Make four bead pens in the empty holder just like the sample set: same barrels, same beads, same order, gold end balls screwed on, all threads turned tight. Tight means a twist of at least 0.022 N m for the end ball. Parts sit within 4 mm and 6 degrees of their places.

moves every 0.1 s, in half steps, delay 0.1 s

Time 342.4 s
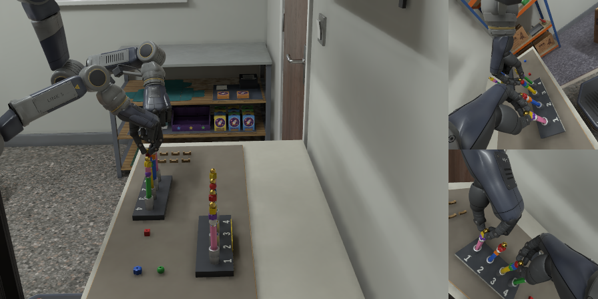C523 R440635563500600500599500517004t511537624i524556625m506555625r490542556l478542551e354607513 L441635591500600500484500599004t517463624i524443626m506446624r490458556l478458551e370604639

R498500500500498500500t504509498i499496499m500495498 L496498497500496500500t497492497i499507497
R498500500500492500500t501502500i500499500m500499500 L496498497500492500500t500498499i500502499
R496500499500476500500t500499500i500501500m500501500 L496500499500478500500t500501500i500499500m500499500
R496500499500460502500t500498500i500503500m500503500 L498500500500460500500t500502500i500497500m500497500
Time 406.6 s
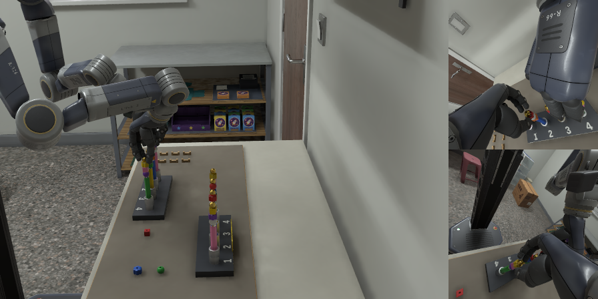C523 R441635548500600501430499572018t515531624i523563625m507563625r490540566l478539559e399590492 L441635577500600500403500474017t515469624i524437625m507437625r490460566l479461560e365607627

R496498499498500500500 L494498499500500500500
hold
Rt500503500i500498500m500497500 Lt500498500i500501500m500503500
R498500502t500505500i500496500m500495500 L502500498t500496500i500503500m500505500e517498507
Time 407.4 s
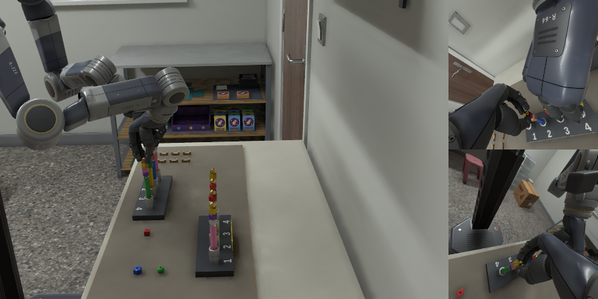C523 R440635548500600500430500572008t515535625i524559625m507557626r490540566l478539559e398590492 L441635576500600500403500475009t515465625i524440626m507442626r490460566l479461560e367606628

R500500500500526500500t500504499i500499500m500498499 L495500505500526502500t500501500i500505500
R498500500500550500500t501510497i499498499m499496498r500501498l501501499e455522490 L495500505500550500500i500505500
R498500500500572498500t502513496i499497498m499495498r500500497l501500497 L497500504500570500500t500497499i500500499m500502499
R498500502500582498500 L498498502500582500500t500490497i499501498m499505498r500500498l500499499
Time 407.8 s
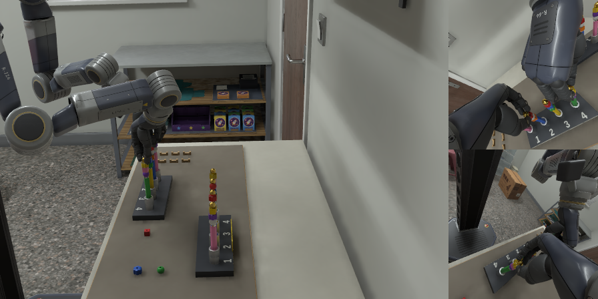C523 R441635548500600500461500592006t515536624i523559625m506556626r490540565l479539558e388596491 L440635576499600500401499510008t515467625i524444626m507443626r490460566l479461560e355607625

R498498502500584500500t501512496i499495498m500494497r500500497l501500497 L498498502498586498500t501485495i499503498m499507497r500500497l500500497
R498498502500588500500t501513496i499493498m500494497r500500497l501500497 L500498502498588498500t501484495i499505498m499508496l501500497
R498500502500590500500t501513496i498491497 L500498502500592498500t501486496r500500497l501500497
R500500502498592500500r500500497l500500498 L498498502500594500500t500488496i498507498r500500497l501499497
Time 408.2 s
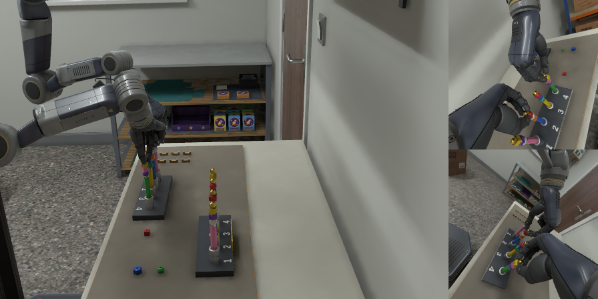C523 R441635548500600501527499596004t515538624i524560625m506554624r490540561l480539555e367605501 L441635576500600501429500570004t516463624i524443625m506444625r491460563l479461557e356607625

R498498502498592500500m500496499l500500498 L498500502498592502500
R498498502498590500500r500501497 L498500502500592502500r499500497l500500498
R498500500498590500500 L496500499500594500500r499500497l500500498
R498500502498592500500t501513495l500501499e435488573 L496500499500594500500e607462547
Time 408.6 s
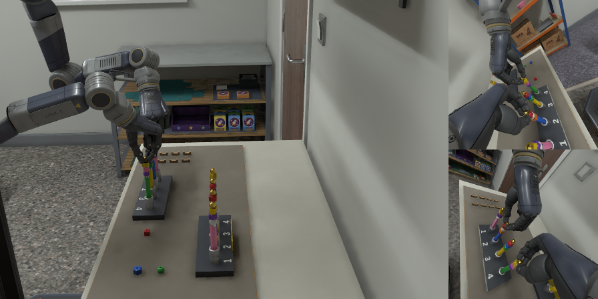C523 R441635548500600500583500556004t515538624i523559625m506554625r491540558l479539553e348606521 L441635576500600500491500600004t516463624i524443625m506444625r490460560l479460554e376603636

R496500501498592500500r499501498 L498500502500592502500r500499497l500499498
R496500501498590500500 L498500502500592502500
R496502501498590500500e490490543 L498500500500594500500
R496502501500592500500m500497498r500501499l500501499 L498498500500592500500t499489496r500499499l500499499
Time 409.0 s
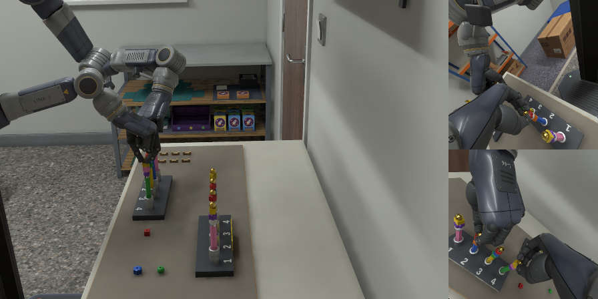C523 R441635548500600500599500489004t514537624i523558625m506554625r490541557l479540552e341603533 L441635577500600500559500581004t516463624i524443625m505444625r490459557l479459552e398593639

R498502502500592500500 L498498500500592500500
R498500502498570500500 L498498500500570500500
R498500502498534500500 L498498500500532500500m500507497r500499499
Rt504511497i499494498m500496499r500501499l500501500
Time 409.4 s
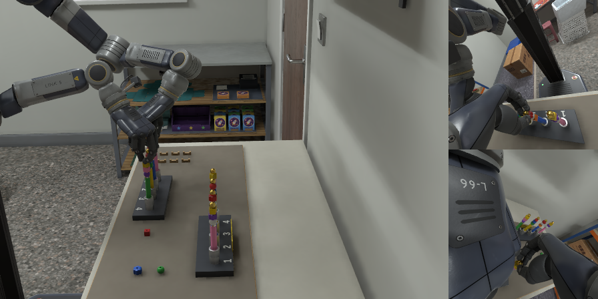C523 R441635548500600501582500442004t513538624i523558625m506555625r490542556l478541551e343599547 L441635577500600499590501543004t515463624i523443625m505445624r490458557l478459551e409585634

R496500501t504509497m500498499
Rm500498500
R498500500500498502500t502506499i499496499m500499500 Lt499493498i499504499m500503499
R498500500500494502500t500501500i500499500m500499500 L500500500502496500500t500499500i500501500m500501500
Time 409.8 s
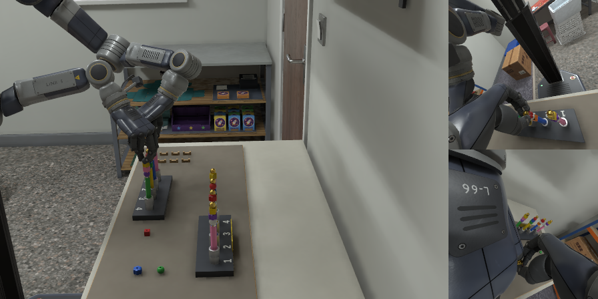C523 R441635548500600500582500442005t514537624i523559625m506555625r490543555l478542551e343599547 L440635576500600500590500543004t515463624i523443625m505446625r490458556l478459551e409585634

R498500502500486500500t499499500i500501500m500501500r500499500 L498500500502488500500t500501500i500499500m500499500
R498500500500472500500t499498500i500502500m500503500 L498498500500472500500t500502500i500497500m500497500
R496502497500454500500t500497500i500504500m500505500 L498498500500452498500t500503500i500496500m500496500
R496502499500432500500t500495500i500505500m500507500r500500502l500499501 L498498500500430498500t500504500i500496500m500496500
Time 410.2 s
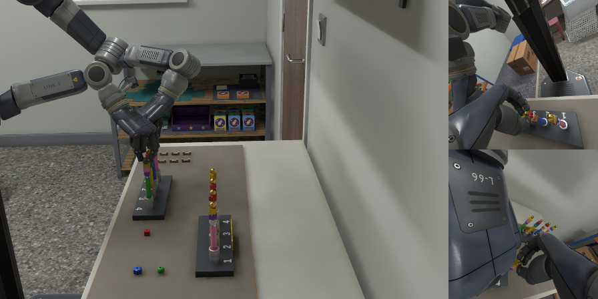C523 R441635549499600500592501462010t513535625i524561625m506557625r490542556l478542551e342602539 L441635577500600500579500562010t515466624i524440626m505443625r490458556l478459551e405588636

R496498499500416500500t501496500m500506500r500499504l500498503e500518425 L496500499500416500500t500503500m500495500r500500501l500500501e428544527
R498496498502410500500t501497500i500501500r500499507l501498505 L496500499500412500500i500498500r500500503
R498496498502410500500t502499500i500499500r500499506l501499503 L498498500500412500500m501497500r500501504l501502505
R500496500502410498500l501498503 L500498500500410500500t500501500r500502507l500501503
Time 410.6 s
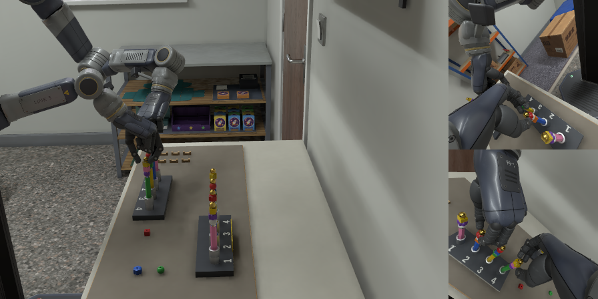C523 R440635548499600499596501527018t514531625i524564625m506563625r490541562l479540555e343605526 L440635577500600500524500597016t515469624i524437626m506438625r490458559l478459553e387599640

R500500500502410498500r500500502l501499503 L498500500500410500500l501503504
R498500498500410500500r500500502 L498500498500410498500r500501504l501502503
R496500497500410500500r500500502 L498498498500410498500r500500502
R496502497502410502500r500500502l500500501e589492407 L496498499500412500500r500500502l500500502
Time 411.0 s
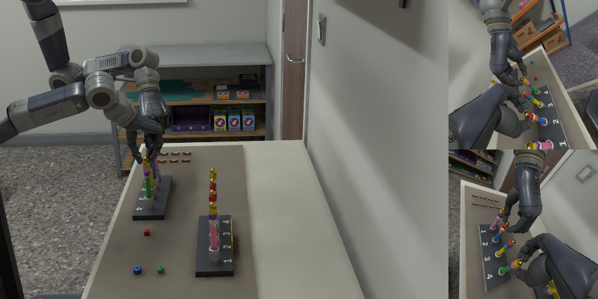C523 R441635549501600499557500582018t515531624i524563625m506563625r490541565l479539558e357607512 L441635576500600500456500590017t515469624i524437626m506437625r490460564l479462557e365606631

R496502497502410502500l500500501 L496500499502412500500
R496502497500410502500l500500501 L498500500502410500500
R496502499500410502500 L498500500502412500500l500499501
R496502497500414502500 L496502499502416500500
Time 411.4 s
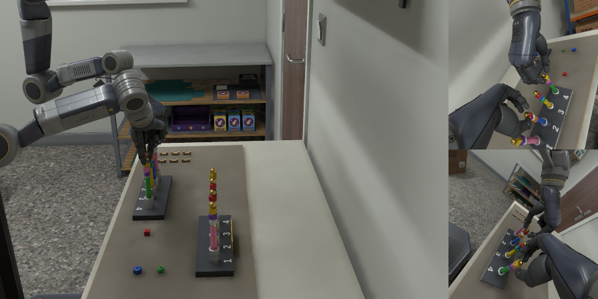C523 R441635549501600500492500600018t515531624i524563625m506563625r490541566l479539559e378601494 L441635577499600500409499542017t515470624i524437626m506437625r490460566l479462559e352607623

R496500499500418502500 L496502499502418500500
R496500499500418500500 L498502500502418500500
R498500500500422500500 L498500500502422498500
R500500500500452500500 L500498500500450498500
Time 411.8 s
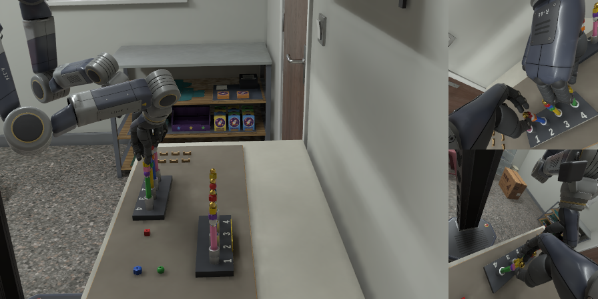C523 R441635548500600500435500576018t515531624i524563625m506563625r490541566l479539559e397591492 L440635576500600500402500481017t515470624i524437626m506437625r490460566l479461559e363607627

R498500500500484500500
hold
hold
hold
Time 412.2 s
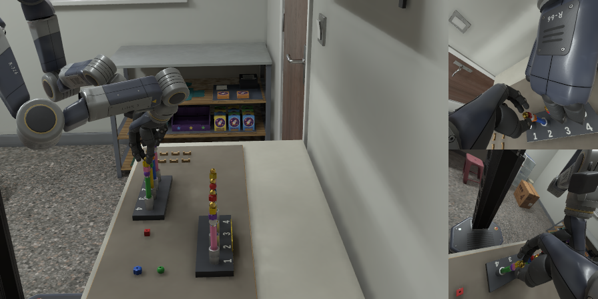C523 R441635548500600500430500571018t515531624i524563625m506563625r490541566l479539559e398590492 L441635576500600500403500474017t515470624i524437626m506437625r490460566l479461559e366606628

hold
hold
R500498502
R500498502
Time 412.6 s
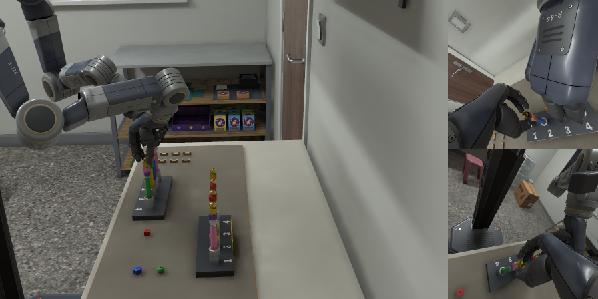C523 R441635548500600500430500571018t515531624i524563625m506563625r490541566l479539559e399590492 L441635576500600500403500474017t515470624i524437626m506437625r490460566l479461559e366606628

hold
hold
hold
R499500504t500505500i500495500m500496500 L497500504t500495500i500506500m500504500
R503500507
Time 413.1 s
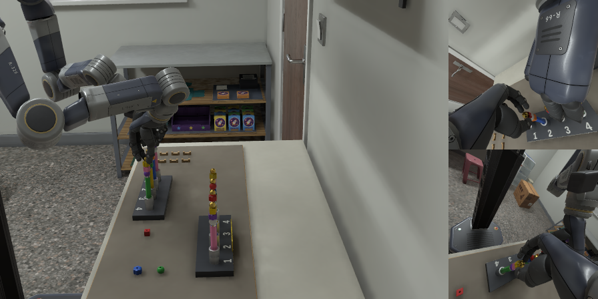C523 R441635549500600500430500571016t515531625i524562626m506562625r490541566l479539559e399590493 L441635577500600500403500474016t515469624i524438626m506438625r490460566l479461559e365606628

Rt500505500i500495500m500496500 L495500503i500506500m500504501
R498500502500504500500t500505500i500494500m500495500 L498500502500502500500t500496500i500506499m500504500
R494500499500514500500t500505500i500494500 L500498498500514500500t500501500i500506500m499500500
R493500497500530500500t500500499i500499499m500495500e472514487 L503500496500530500500t500499500i500503500m500501500
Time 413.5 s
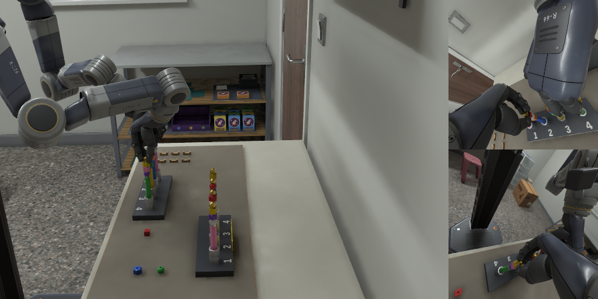C523 R441635549500600500433500575007t515535625i524556626m506558626r490541566l479539559e398591493 L441635577500600500402500479008t515466625i524445626m506441626r490460566l479461559e364607627

R494500497500554500500t500500499m500494500 L500500498500554500500t500494498i499501499m500503498
R496502499500574500500t500503499i499499499m500499499 L498500500500574500500t501487496i499502498m500506498r500500497l500500498
R496500499500584500500t501511498i499495500m500499499r500500499 L498498502500584498500t501484495i499504498m500508497l501500497
R498498500500588500500t502517495i499492498m499497497r500500497l500501498 L498498502500586498500t501486495
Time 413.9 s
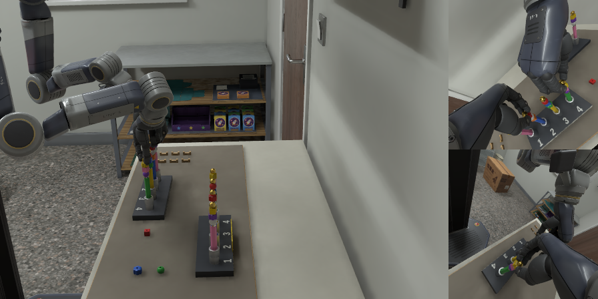C523 R441635549500600500479500598007t514535625i524557626m507557626r490541566l479539559e383599492 L441635576499600501404499529005t516464624i524446625m506441626r490460564l479461558e353607624

R500500502498590500500t503519494i498489497m499493497l501500497 L498498502498590500500t500487496i499505498m499509496r500500497l501499497
R500500502498590500500m499492496r500500497 L500498502498592500500
R498500502498590500500t506517495r500500497l501500498 L500498502500592500500t499488496r500500497l500500498
R498500502498592500500l500500498 L498498500500594500500r500500497l500500498
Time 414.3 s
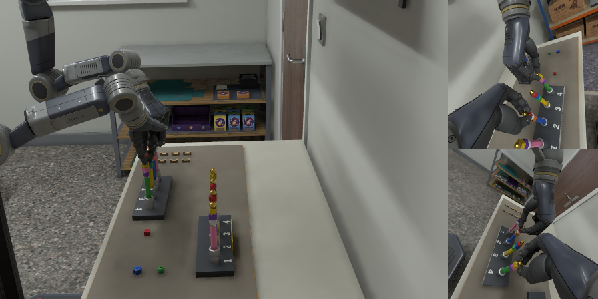C523 R441635549499600500546500589003t511537624i524555626m506554624r490541562l479539556e361606507 L441635576500600501445499583004t517463624i524446625m505442626r491460561l479460555e362607628

R498500502498592500500t508516495i497490496m500496498r500500497l500500498 L498498500498594500500
R498500502498592500500 L498498500500594500500i498506498r499499497l500499498
R496500501498592500500r499500497l500501498e438488570 L496500499500594502500
R496502501498592500500 L496498499500594502500t496489496m501505497l500499498
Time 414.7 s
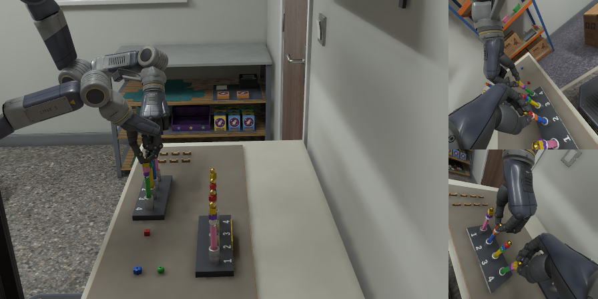C523 R441635549499600500593501537004t511537625i524555626m506555624r490540559l479539554e345606524 L441635576500600500513500599004t518463624i524444626m505445625r490460558l479459552e383601638

R498502502498592500500 L496498499500594502500t495492497m501502499r500499499
R496502501498592500500t509517494r500501498l500501498e497492536 L498498500500592502500t495493497l500499499
R496504501498592500500 L498498500500592500500m501498501r500498499
R496504501498590500500 L498500500500592500500t496492497m501497502
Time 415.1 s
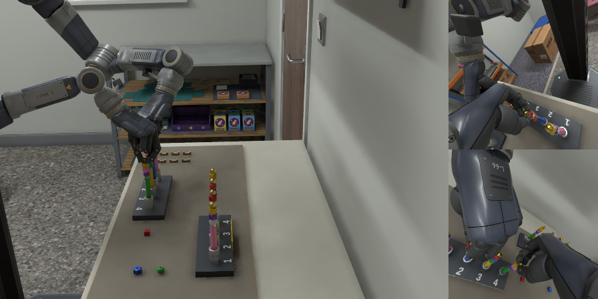C523 R441635549500600501595500468004t512537625i524554626m506556625r490541557l478541552e342603535 L441635576500600500575500567004t516464624i524443626m506446624r490459557l478458551e403590636

R498502502498564500500 L498500500500564500500
R498500502498526500500t509517494m500493497r500502499l500501500 L498498500500526500500
hold
R496502501500500502500
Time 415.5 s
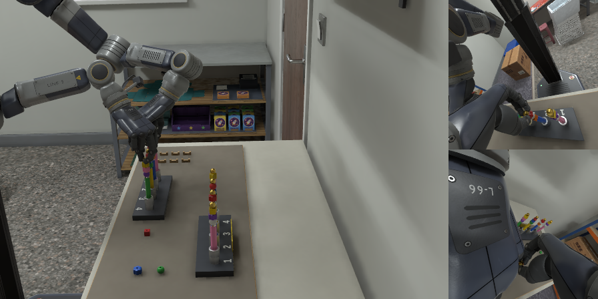C523 R441635549501600500581499442004t513537625i524554626m507557625r490543556l478541551e343600545 L441635576500600500591500542004t515464624i524444626m506446624r490458556l478458551e409585632

Lt498489497i498508497m500499501
Lt498488496i498509496m500500501
Rt508515495i498492497m499494498 Lt499488496i498509497m500501500
R498500500500498500500t504507498i499496499m500497499 L498500500500498500500t499495498i499504499m501500500
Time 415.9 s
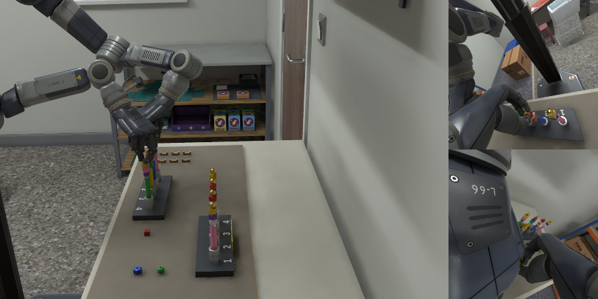C523 R441635549500600500581500442004t513537625i524554626m507557625r490543556l478542551e344600546 L441635576500600500591500543004t515464624i524444626m506446624r490458556l478458551e409585632

R498500500500494500500t500499500i500501500m500501500 L498500500500494500500t500501500i500499500m500499500
R498502500502480500500t500498500i500502500m500502500 L498500500500482500500t500502500i500498500m500498500
R498502500502464500500t500497500i500503500m500503500 L498500500500466500500t500503500i500497500m500496500e480514521
R496502499500442500500t500496500i500504500m500504500 L498498500500442500500t500504500i500496500m500495500
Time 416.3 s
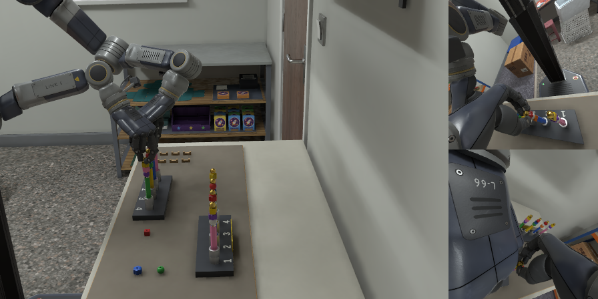C523 R441635549500600500589500455009t513534625i524557626m506559625r490543556l478542551e343602540 L441635576500600500583500555009t515466624i524441626m506444624r490458556l478458551e407587635

R496500499500420500500t501494499i500508499m500507500r500499502l500499501e497520418 L496498499500418498500t500504500i500494500m500494501r500502502l500501501
R498496500500408500500t501496499i500506499m500504500r500498506l500500503 L496498499500406498500t500502500i500496499m500495501r500502506l500501503
R498496500500404500500t502498500r500499504l501497504 L498498500500404500500r500500505l500501503
R498498498502404500500t501500500i500501500r500497504l500499504 L498500500500404500500r500500503l501502506
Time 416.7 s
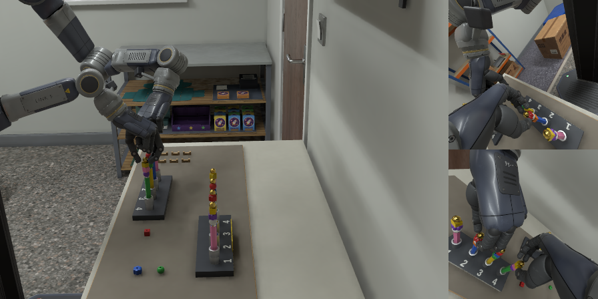C523 R440635549499600499598501520020t514529624i524563625m506564625r490541560l478541554e343605525 L441635576500600500530500595017t515469624i524437625m506438625r490459561l478459553e389598639

R500498498502404498500r500498504 L498500500500404500500r500500502l500501503
R498500498502404500500l500500502 L498498498500404500500r500500502l500500503
R498500498500402500500l501500502 L498498498500406500500m500499500r500500503l500500502
R498500498500402500500r500500502e595492404 L498500498500406500500l501501503
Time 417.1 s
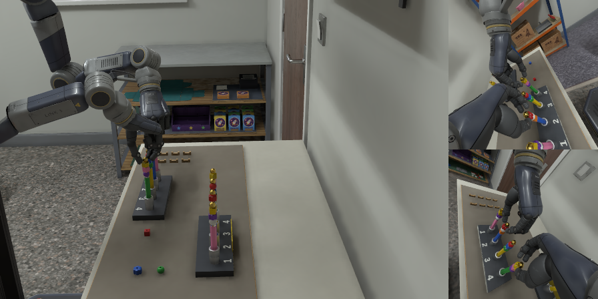C523 R441635549501600499559500581019t515530624i524564625m506564625r490539564l478540557e356607512 L441635576499600500458500591018t515469624i524436625m506437625r490459563l478460558e366606631

R496502497502404502500r500501501l500500502 L498500500502404498500r500500502l501501502
R495502495499408504500r500501501l500500502 L498500500502408498500r500500502
R494502497500410502500r500501501 L496500499502412500500r500501501
R496502497500412502500 L496500499502414500500r500501501
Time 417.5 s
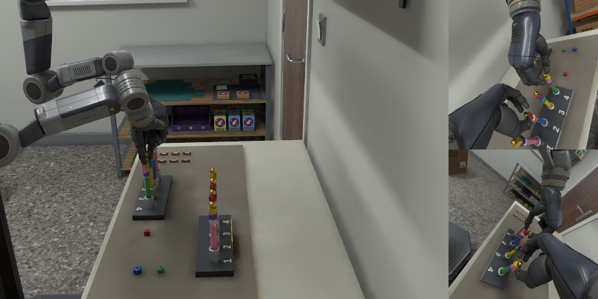C523 R441635549501600500491500600019t515530624i524564625m506564625r490540565l478540559e378601495 L441635576499600500409500541018t515469624i524436625m506436625r490459566l479461560e353607623

R498500500500416502500 L498502500502416500500
R498500500500428502500 L498502500500428500500
R498500500502460500500 L498500500500458498500
R498500500502488500500 L498498500
